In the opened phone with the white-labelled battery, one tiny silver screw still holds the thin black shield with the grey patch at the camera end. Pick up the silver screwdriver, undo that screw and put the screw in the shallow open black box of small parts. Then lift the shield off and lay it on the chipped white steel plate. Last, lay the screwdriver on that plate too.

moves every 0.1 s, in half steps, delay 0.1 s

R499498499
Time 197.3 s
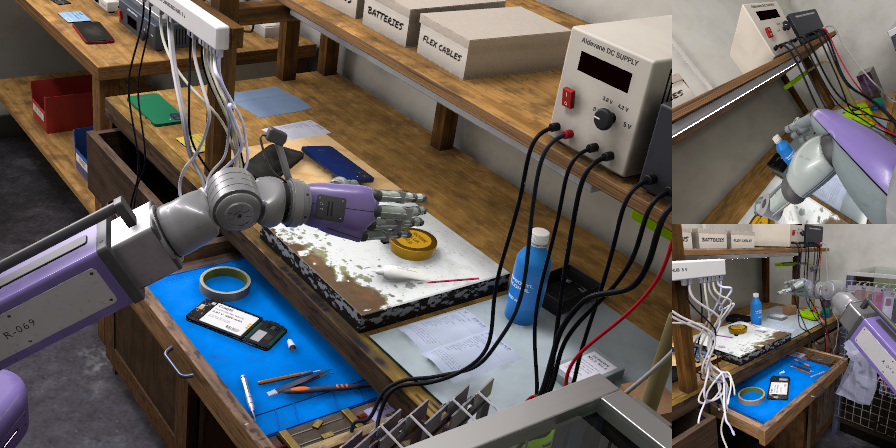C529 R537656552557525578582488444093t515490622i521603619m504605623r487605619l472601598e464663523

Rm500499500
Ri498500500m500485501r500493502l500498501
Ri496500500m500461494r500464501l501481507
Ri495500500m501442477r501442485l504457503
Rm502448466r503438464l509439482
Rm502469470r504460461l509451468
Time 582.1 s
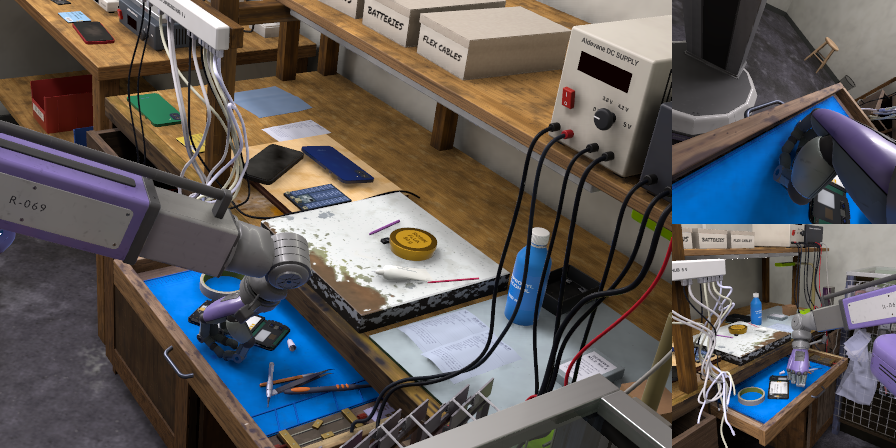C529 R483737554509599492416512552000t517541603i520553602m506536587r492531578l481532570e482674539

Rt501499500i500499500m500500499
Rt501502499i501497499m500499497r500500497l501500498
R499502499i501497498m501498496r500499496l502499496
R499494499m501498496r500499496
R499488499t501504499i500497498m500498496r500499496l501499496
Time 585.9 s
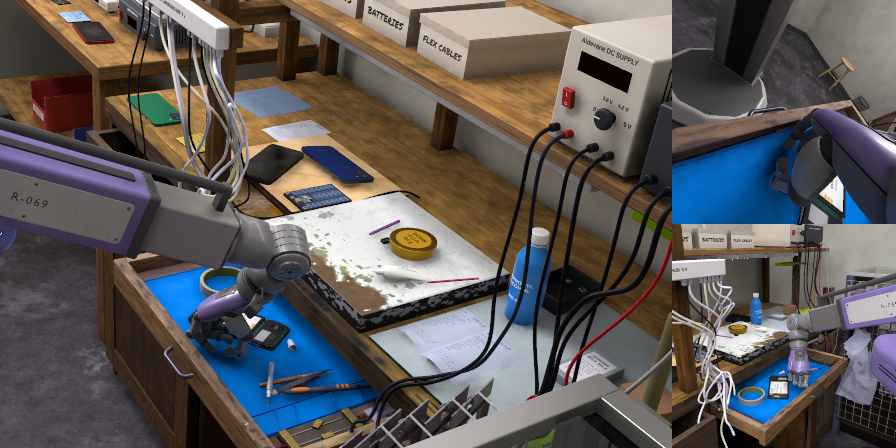C529 R481736555510599495407511535001t517533604i518562604m506536587r491532578l482532570e482674543

hold
hold
Rt500501500
Rt500504500i500499502
Rt500505500i500498502
Rt500505500
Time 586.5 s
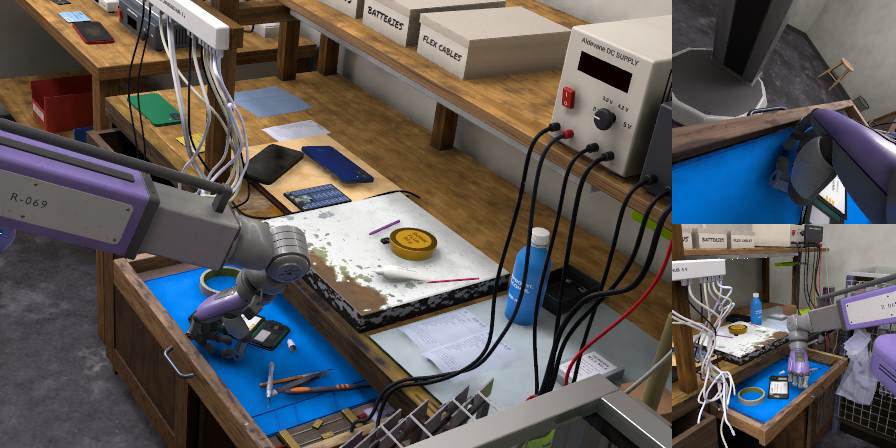C529 R481736556509599495407511535000t517535604i519560602m506536587r491532578l482532570e482674544

Ri500498501
Rt500502500i500498501
Rt500502500i500498501
Ri500498501
R501504496500500500500t500502500i500497501
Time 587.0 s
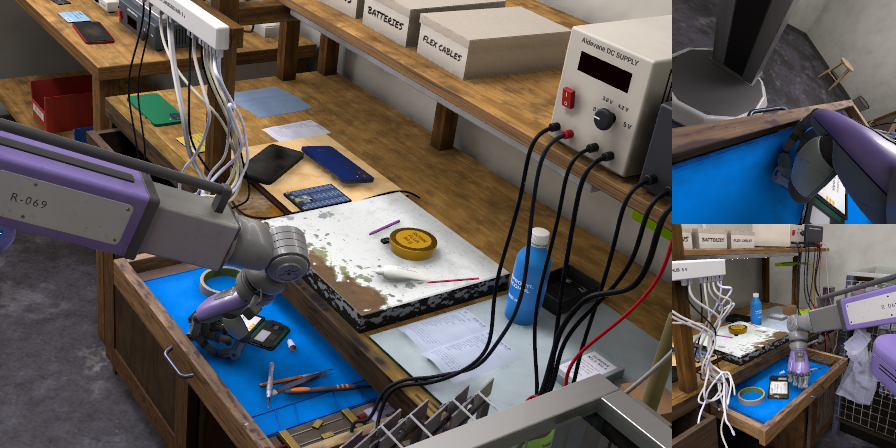C529 R481736555509599495407511535000t517540604i519558602m506536587r491532578l482532570e482674544

hold
Rt500502500i500497500
Ri501497500
hold
Rt501502501i500498500
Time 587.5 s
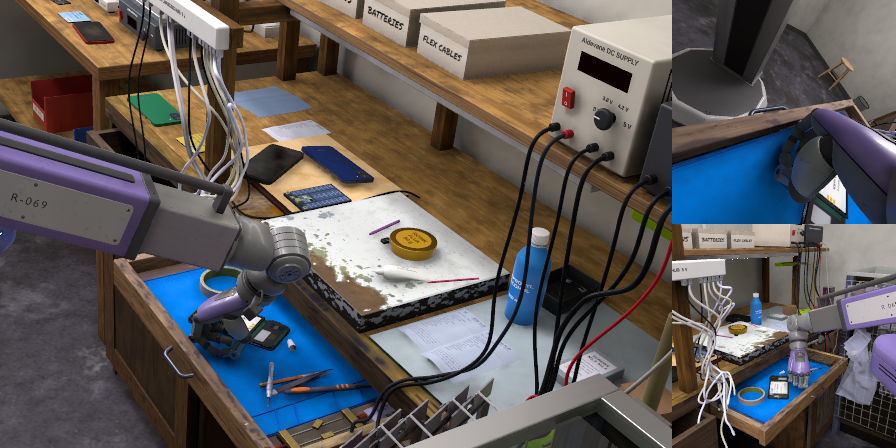C529 R481736555509599495407511535000t517542603i520554602m506536587r491532578l482532570e482675543

hold
hold
hold
Rt501500500i500500501
Rt501500499i500498499m500499499r500499498l501500499
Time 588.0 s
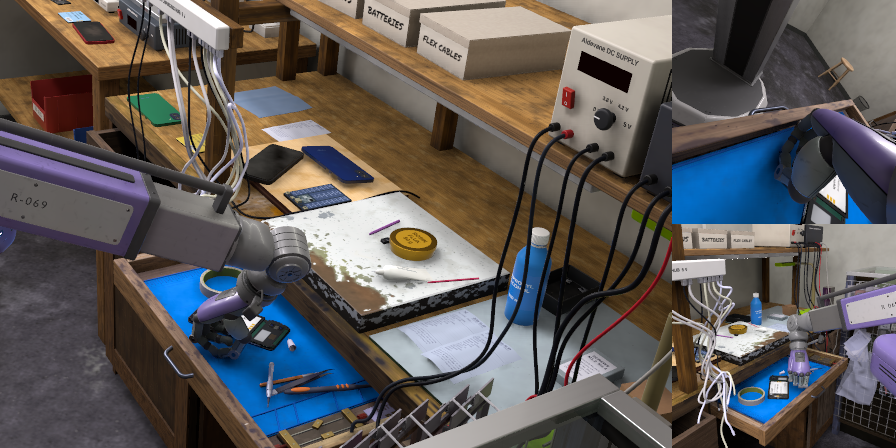C529 R481736555509599495407511535000t517542603i520554603m506536587r491532578l482532570e482674543

Rt501501498i501496498m500498496r500499496l501499497
Rl502499496
R500498500t501502499m500498496r500499496l502499496
R499490499t501503499m500498496r500499496l502500496
R499482499m501498496r500499496l501499496
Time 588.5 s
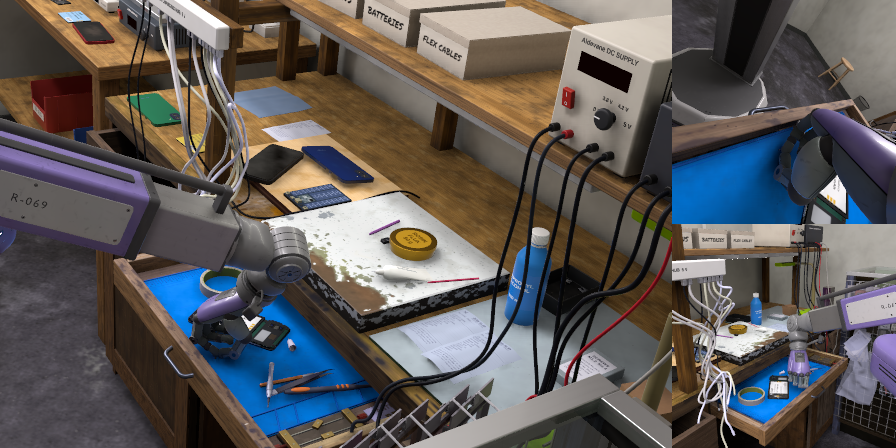C529 R481736555509599495407511535000t517541603i520552602m506534582r491530574l483531566e482675543

R499478499i500497498m501499496r500499496l501500497
R500478500m500499496r500499496l501500497
R500480500m500499496r500499496
R499480499m500500496r500499496l500500498
R499478499r500500496l500501499
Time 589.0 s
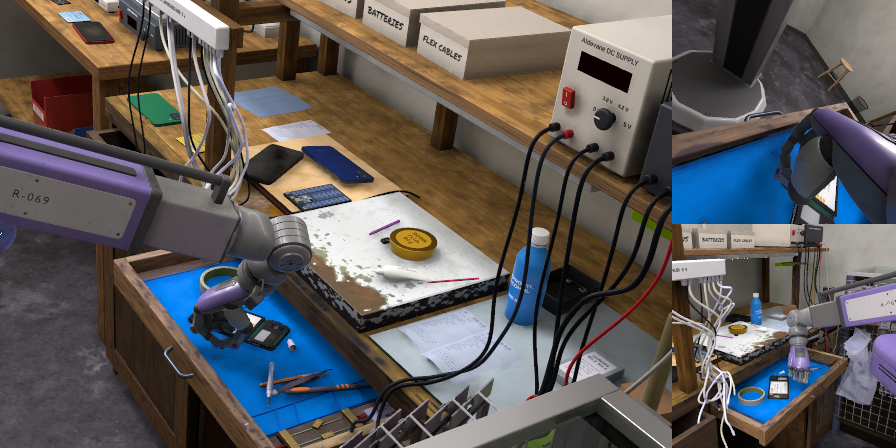C529 R481732555510599495407511535000t517541603i520552602m507532576r492529570l484530560e481671543

R499484499t500501500i500499500l500501500
Rm500501501r500501499l500501502
Ri500499499m500501503r500501501l500500503
Rt501502499l501500504
R500498497r500500501l501500503
Rm500500502
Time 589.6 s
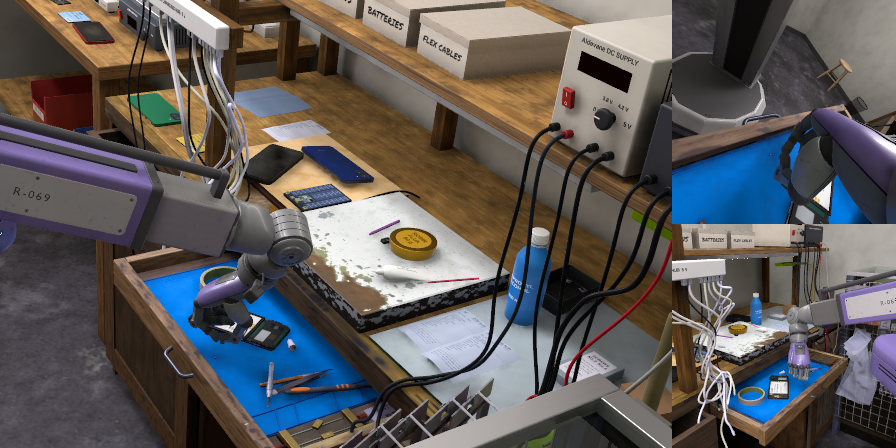C529 R481729555509599495407511535000t517541603i520552602m507533577r492530569l483531562e481668543

R499498499500502500500
R496502496499524499500l500500502
R492506491500554497500
R489510489500572497500
R487510487501576496500
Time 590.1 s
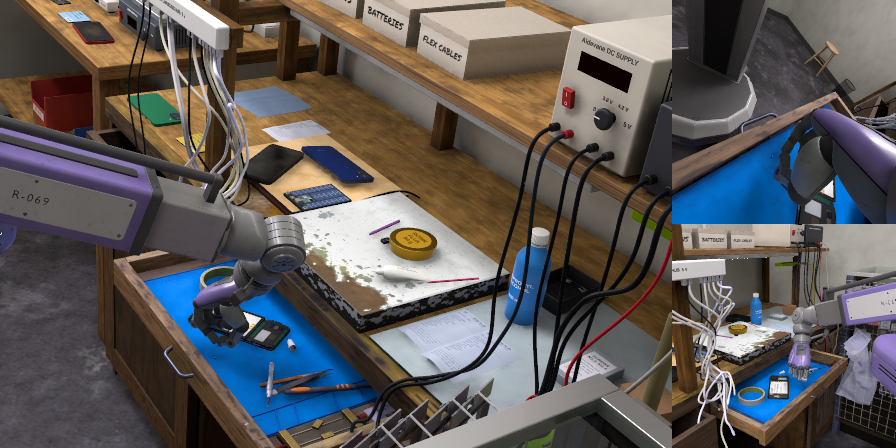C529 R480730554509599492418512556000t517541603i520552602m507533578r492530570l483531563e479669540

R490518490503562497500
R493524493501542499500
R496524496500522500500
R497514497
R501506501
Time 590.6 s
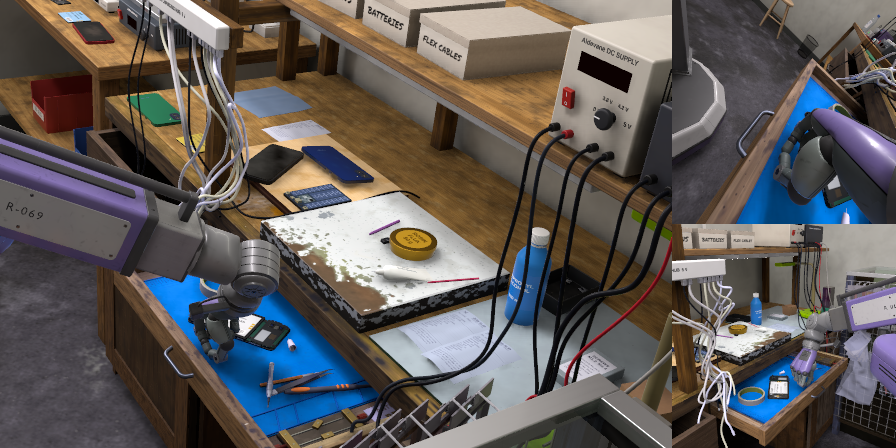C529 R479735552506599489447512584000t517541603i520552602m507533578r492530570l483531563e471672531

R506502503501500499500
R510500504501502499500
R511498506500506500500
R514498509500514500500
R516498507500520500500
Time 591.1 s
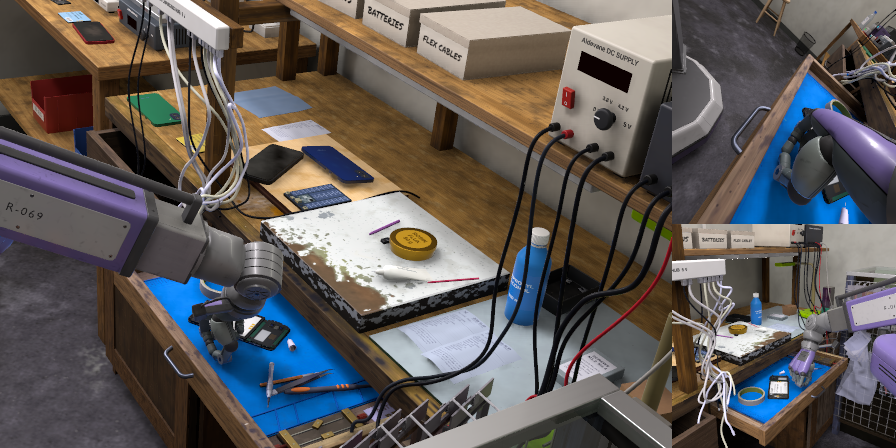C529 R481736554506599489450512586000t517541603i520552602m507533578r492530570l483531563e472673531

R517498506500524500500
R517498506500526500500
R517498506501524499500
R516498504501520499500
R507494501500514500500
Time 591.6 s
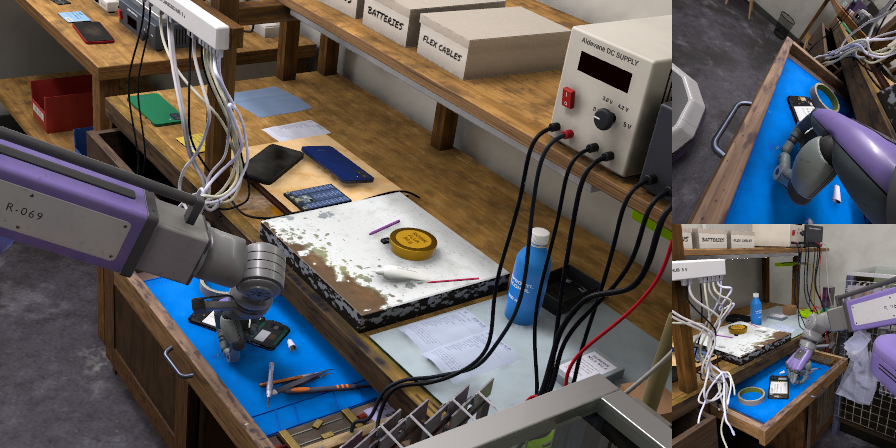C529 R485736556504599488468512594000t517541603i520552602m507533578r492530570l483531563e473673530

R500486500
R496472499
R497462497
R499468499
hold
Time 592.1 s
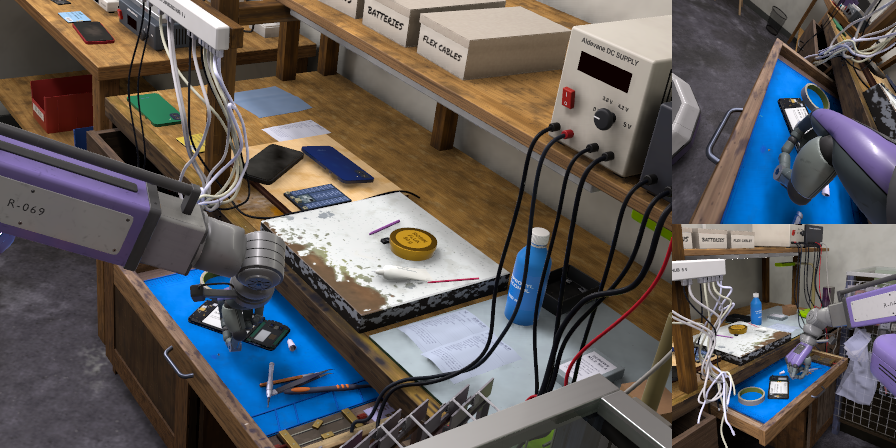C529 R485730556503599488473512595000t517541603i520552602m507533578r492530570l483531563e472669530

hold
hold
R493502499500496500500t500501499r499500500
R489506500500490500500t500499500i500502500m499501503r499501502l501501502
R484508501500488500500t500497500i499505501r500501503l500500504
R484508501500488500500t500497501i499506502m500501503r500501503l500500505
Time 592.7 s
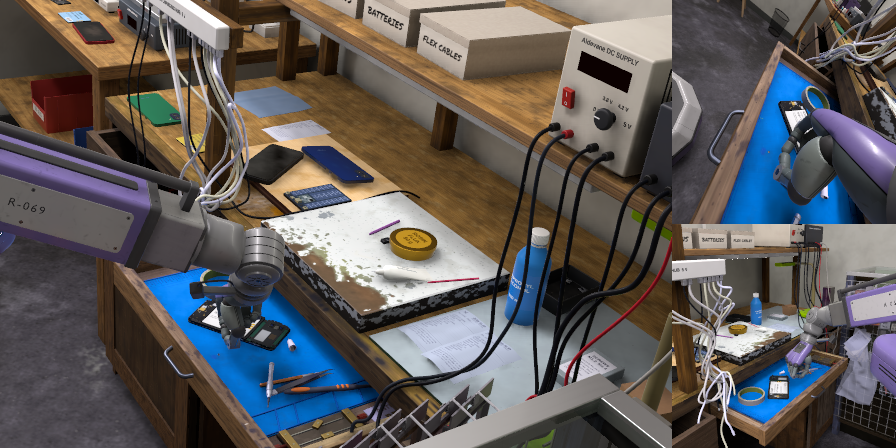C529 R484730556503599488470512594000t517540603i520553602m507533579r492530571l482531563e472668530

R484508501501488499500i499504502m500501503r500501503l500500505
R487508501501490499500m500501503r500501503l500501502
R492506500500494500500m500501503l500501502
Rm500501503r500500502l500501502
Rm500501503
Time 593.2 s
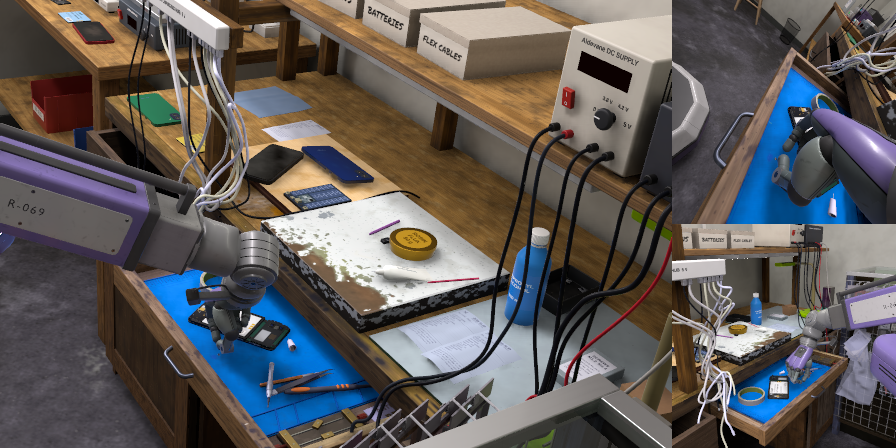C529 R481732556505599489461512591000t517538604i519558604m507535584r492531577l482531568e471670532

Rl500501502
hold
Ri501498501
hold
Ri501497501
R499498499i501497501
hold
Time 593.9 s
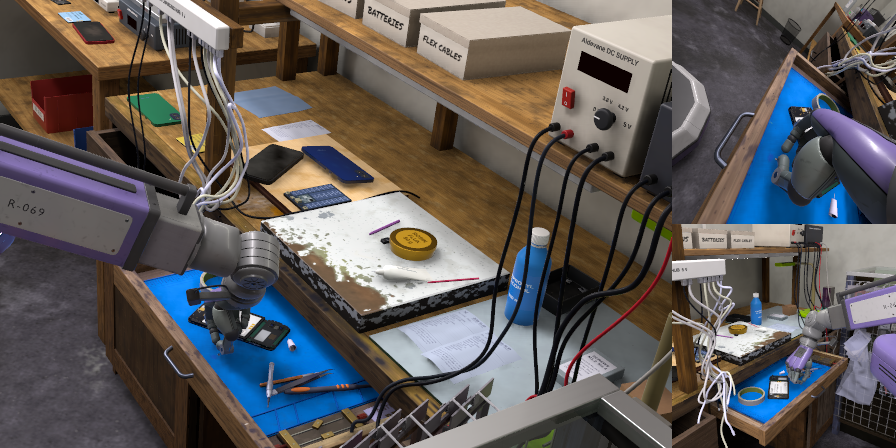C529 R481733556505599488461512591000t517537604i520556605m507536587r492531578l481532571e471670532

Ri500497501
Ri500497501
hold
Ri500497500
hold
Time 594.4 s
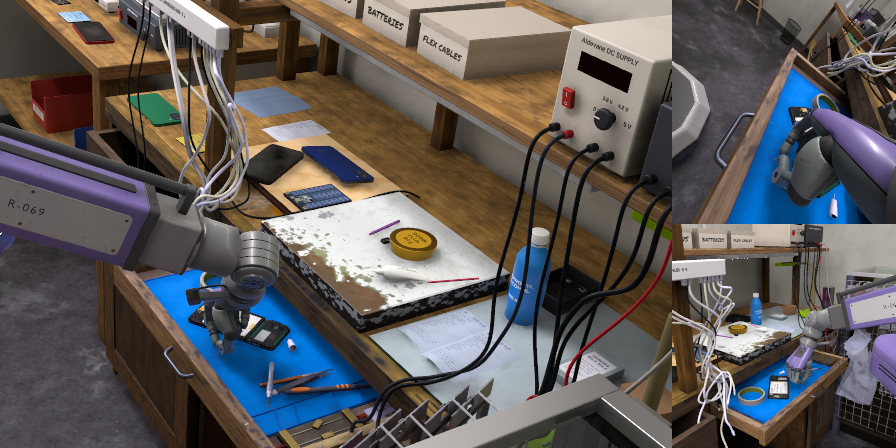C529 R481733556505599488461512591000t517537604i520551607m507536587r492531578l481532571e471670532

Ri500497500
hold
Ri500497500
R499494499t500504500i499504497
R499476499t500500499i499509497
R500456500500502500500t500500499i499509497
R496446504503510506500
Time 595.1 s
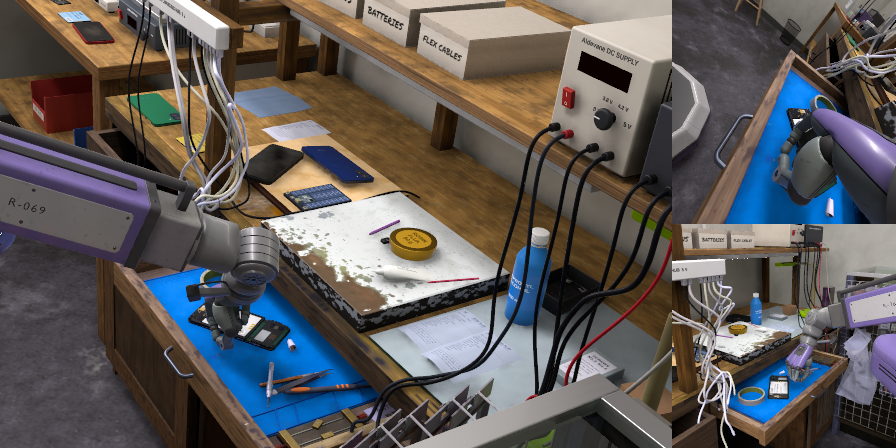C529 R481730556505599488461513591000t517539604i519555605m507536587r492531578l481532571e470668532

R493446510503520511500
R490448516504528518500
R490448518504534521500
R490446518507538524500
R491442517506538525500
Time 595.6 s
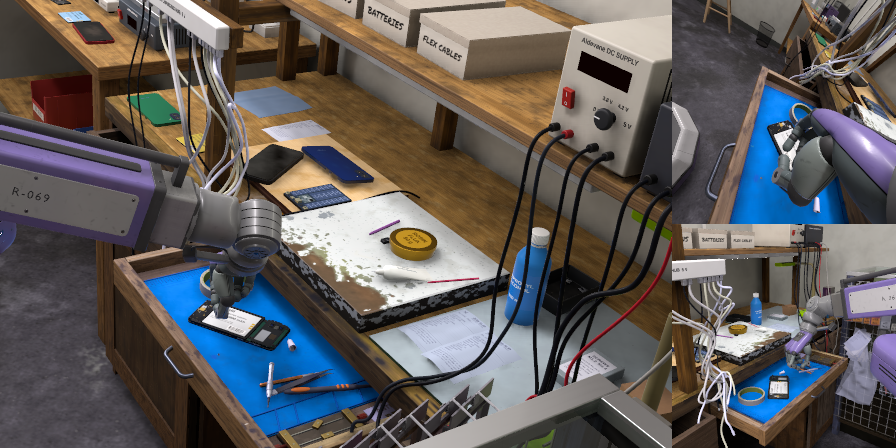C529 R479716560490599492481506598000t517538604i519559604m507536587r492531578l481532571e470659531

R494440517507536527500
R494438517507536527500
R496438516507534530500
R496434513507532533500
R499434510508528534500
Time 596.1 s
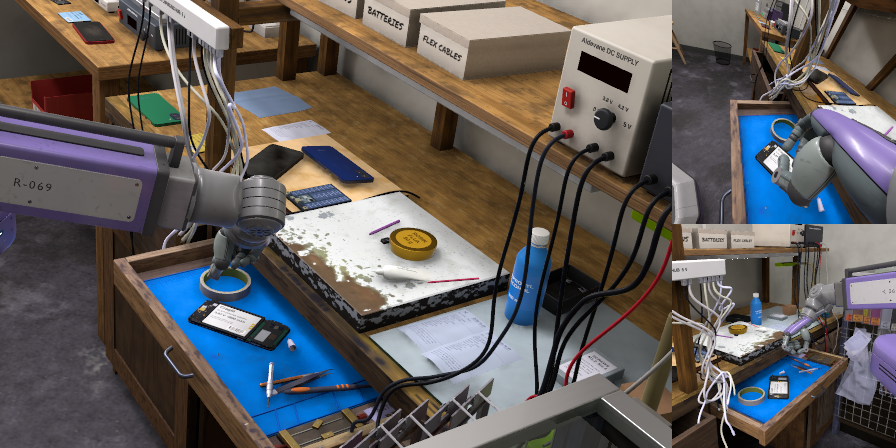C529 R477701565465594504511500599000t517538604i519559604m507536587r492531578l481532571e470651529

R497430508508526537500
R496432504510522538500
R494430503510520541500
R494432500513518544500
R496430499513516547500
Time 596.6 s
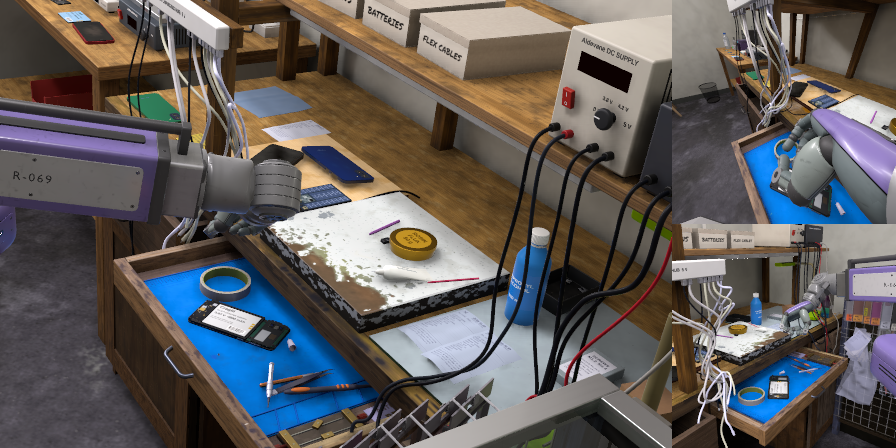C529 R475683568439577520532500595000t517538604i519559604m507536587r492531578l481532571e474644525

R494428497514514548500
R494428497514512548500
R494428497514510548500
R494432497513510547500
R496442499511510540500
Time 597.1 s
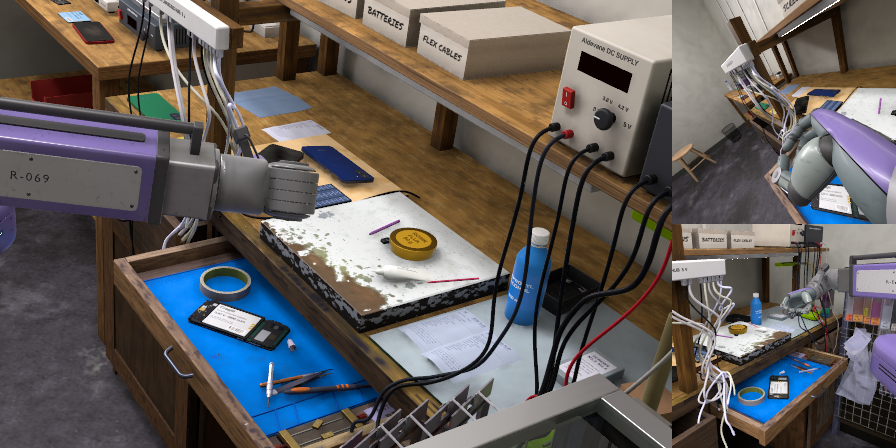C529 R473664568417544536542505591000t517538604i519559604m507536587r492531578l481532571e479641521

R496456499510508530500
R496474499506504517500
hold
R499496499
hold
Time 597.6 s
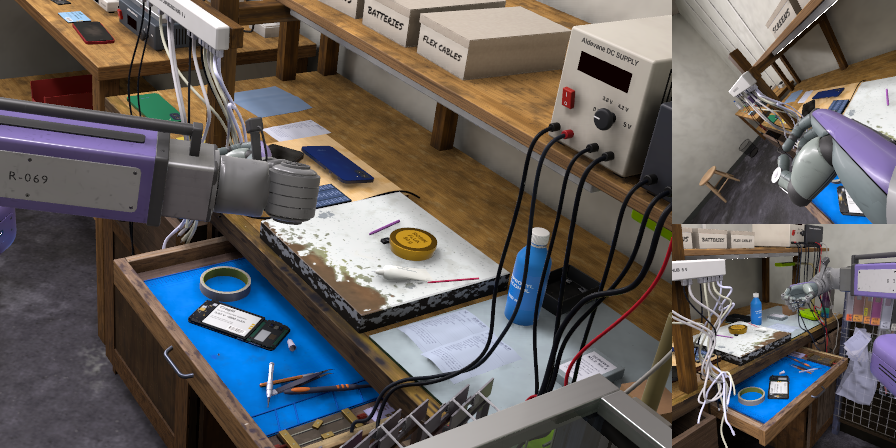C529 R472655568413527541545509589000t517538604i519559604m507536587r492531578l481532571e479641519

hold
Rt500503500i500497499
Rt500505500i500496499
Ri500496499
Ri500496499
Ri500497499
hold
Rt500501500
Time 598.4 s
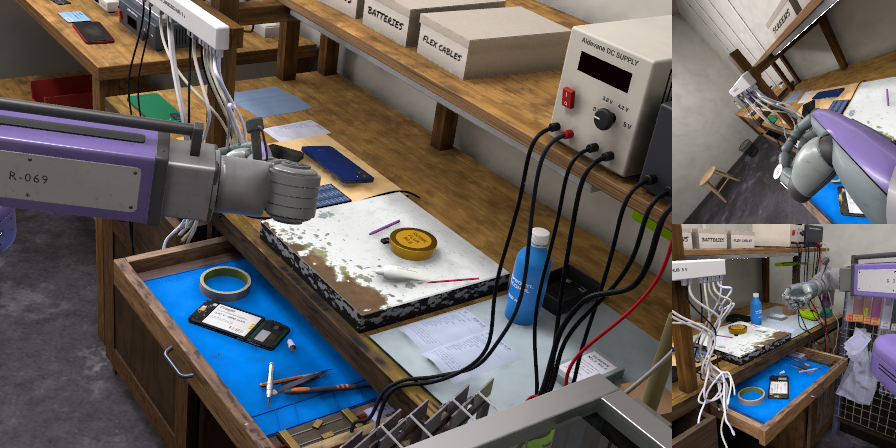C529 R472655568413527541545509589000t517542604i519554603m507536587r492531578l481532571e479641519

Rt500502500
Rt500499499
Rt501500498i501497498m500499497r500499497l501500498
Rm500498496r500499496l502499496
Rt501502498i501497498m500498496r500499496
Rt500501499i500498499m500498496r500499496l501499496
Rt500501500m500499497
Rt500501500i500501500m500500499r500500499l501500500
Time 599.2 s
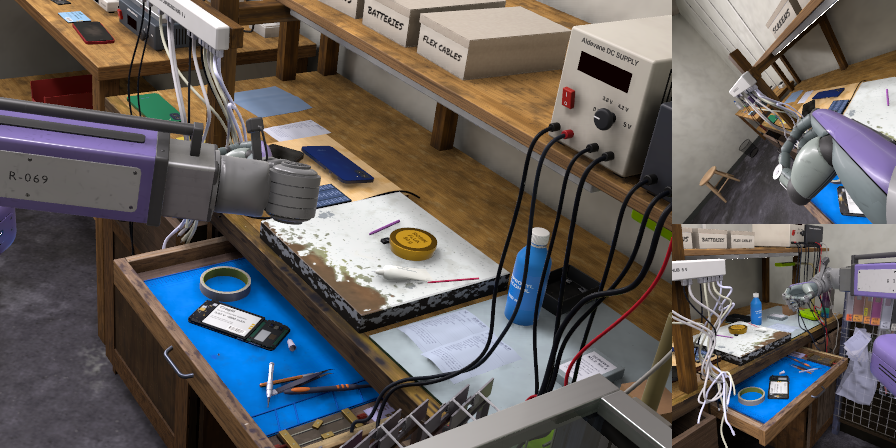C529 R472655568413527541545509589000t518541603i520552602m507534581r492530574l483531566e479641519

Rt500498501i499504501m500501503r500501502l500501502
Rt500497501i499505502r499501503l500501505
Rm500501503r499501503l499501505
Ri500503501m500501503r499501503l500501502
Rm500501503l500501502
Ri500501500m500501502
hold
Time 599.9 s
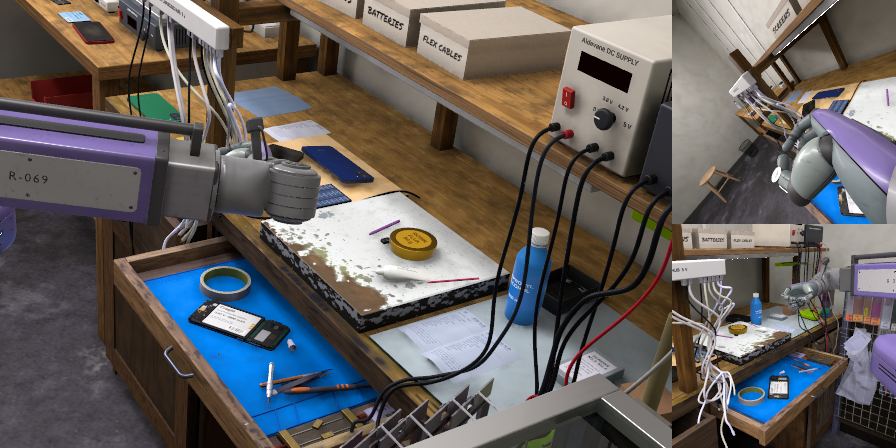C529 R472655568413527541545509589000t517538604i519558604m507535586r491532578l482532570e479641519

hold
Rt500504500i500497499
Rt500505500i501495499
hold
Ri500497499
Ri500498499
hold
Rt500502499
hold
Rt500500498i500497498m500500499r500499498l501500499
Rm500499498r501499497l501500498
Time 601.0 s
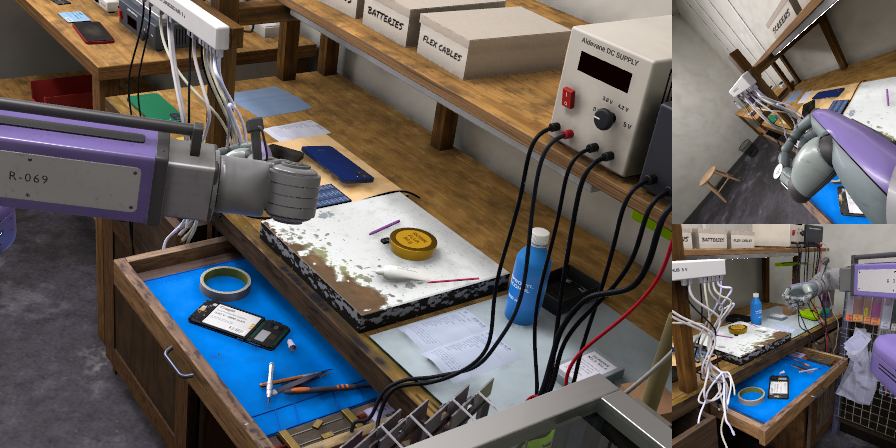C529 R472655568413527541545509589000t517541604i520553603m507536586r491532578l482532570e479641519

Rt500498499i500500499m500500498l501500499
Rt500496501i499505501m499500500r500500499l500500501
Rt501494501i499508502m499501502r500500501
Rt500495501
Rt500497500r500500501l500501502
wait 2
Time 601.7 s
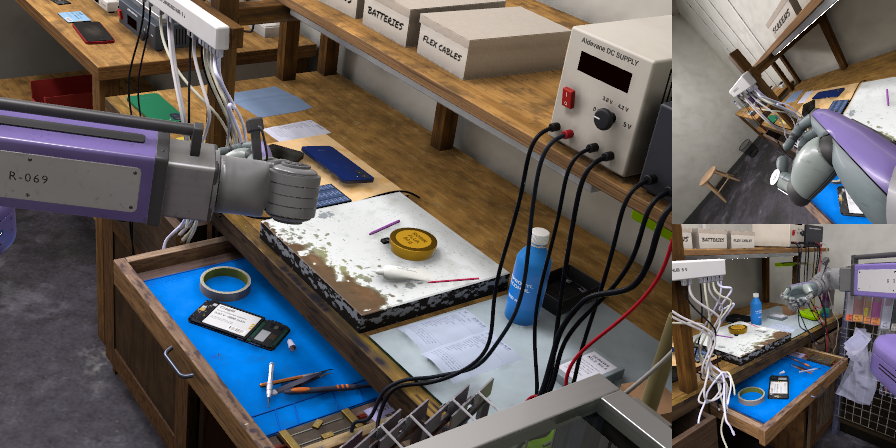C529 R472655568413527541545509589000t517535604i519561604m506536587r492531578l481532570e479641519

Rt500502500i500498500
Rt500505500i500496499l501500500
Ri500496499
Ri501495499
Rt500502500i501496499
Ri501496499
Rt500502500
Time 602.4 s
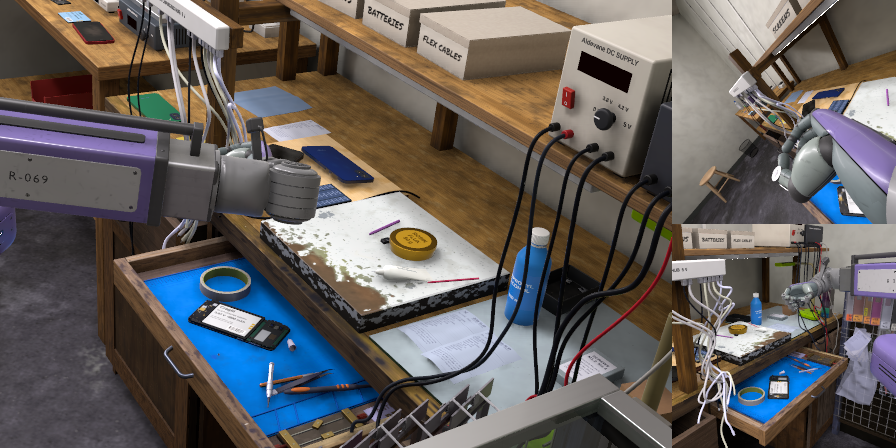C529 R472655568413527541545509589000t517540604i520555603m506536587r491531578l482532570e479641519

Rt500502500
Rt500503500
hold
Rt500499499
Rt500500498i500497498m500499498r500499497l501500499
Rm501498496r500499496l501499497
Rt501502498m501498496r500499496l501499496
Rl501499498
Rt501499500i500503501m500501501r499500500l500500501
Rt500495501i499507502m499501503r500501502
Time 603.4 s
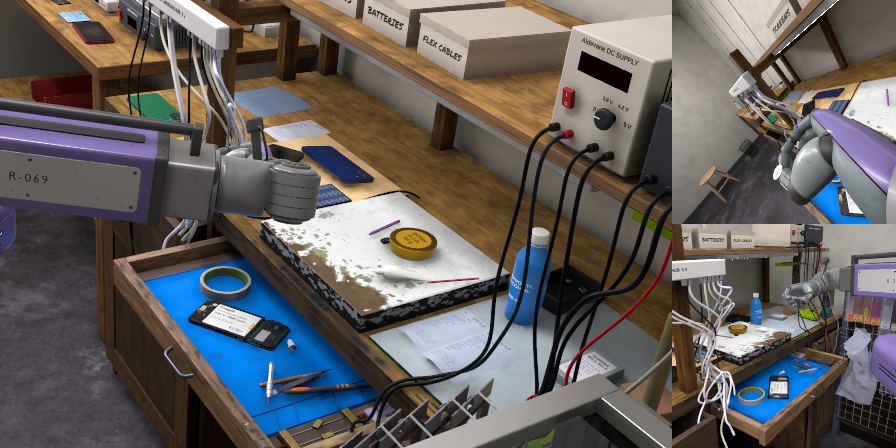C529 R472655568413527541545509589000t518541603i520552602m507534583r492530575l482531567e479641519

Rt500494502i499508502r500501503l500501502
Rt500495501m500501503l500501502
Rt500498500l500501502
Rt500499499m500501501
hold
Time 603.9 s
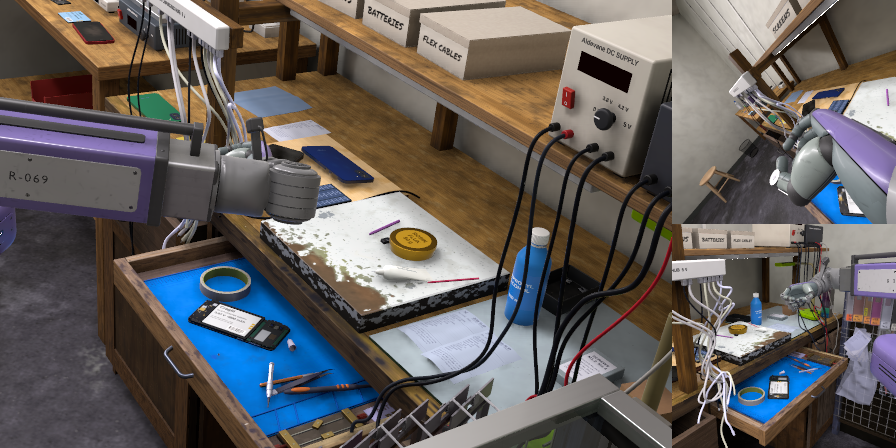C529 R472655568413527541545509589000t518535604i519561604m506536587r491531578l482532570e479641519

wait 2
Rt500503500i500497499
Rt500505500i501496499
Ri501496499
Ri501496499
Rt500502500i500496499
Ri500496499
Rt500502500
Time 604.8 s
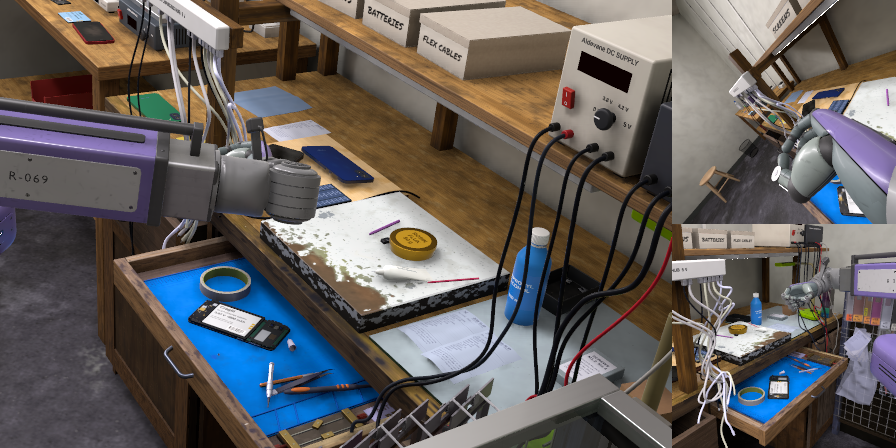C529 R472655568413527541545509589000t518540604i520555603m506536587r491531578l482532570e479641519

Rt500502500
Rt500503500i500499500
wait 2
Rt500500498i500497498m500500498r500500498l501500500
Rm500498496r500499496l501499497
Rm500498496l501499496
Ri500498499m500498496r500499496
Rt500502499m500499496r500499496l501500497
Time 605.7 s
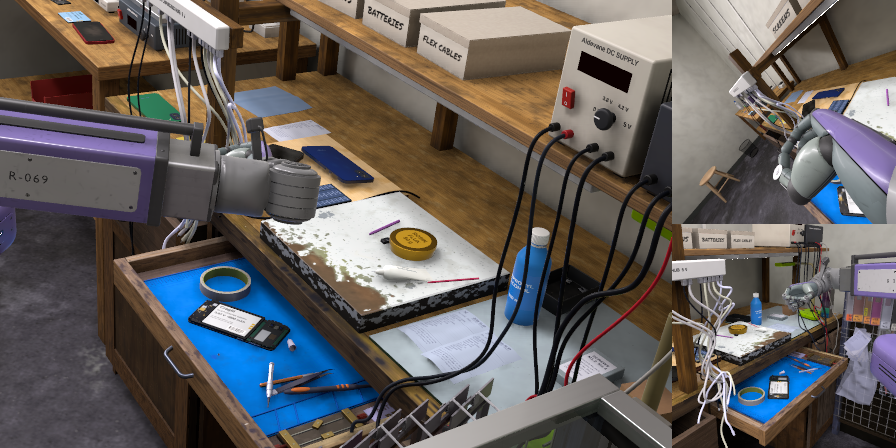C529 R472655568413527541545509589000t517541604i520553602m506535584r492531576l482532568e479641519

Rr500499496l501500498
Rm500500497r500499496
hold
Rr500500498
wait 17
Ri500499499r500500499
Rt501499500i500502501m500501503r500501502l500500502
Rt500497500i499506501m500501506r499501503
Rt500496501i499507502m500502507l500500502
Rt500497500i499505501m500501505r499501503l500501502
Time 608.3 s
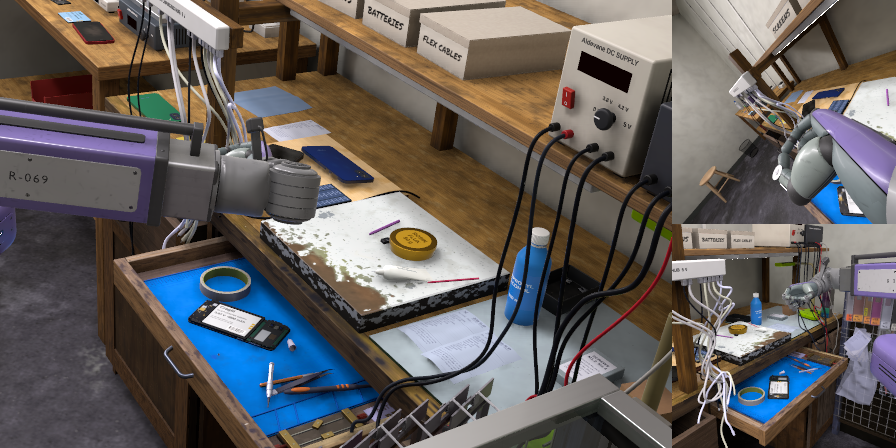C529 R472655568413527541545509589000t518539604i520554603m506535581r492530573l482531565e479641519

Rm500501503r500501503l500501502
Rl500501502
Rr500500502l500501504
hold
Rr500500501l500500503
hold
Rt500501500i500499500
Rt500505500i501496499
hold
